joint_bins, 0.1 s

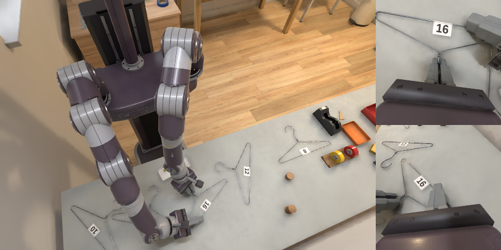R joints -3 91 21 36 80 56 39, 558 15 820, 14 82 -56, 99 -16 0, 0. L joints -32 51 49 69 -96 18 -30, 440 28 819, 34 14 -93, 40 -92 1, 9. Torso joints 823. Base. Camera 623 -57 1739, -46 20 -86, 41 91 -1

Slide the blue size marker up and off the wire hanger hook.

128 128 128 128 128 128 128 0 129 122 139 123 113 126 130 22 128 128 128 128
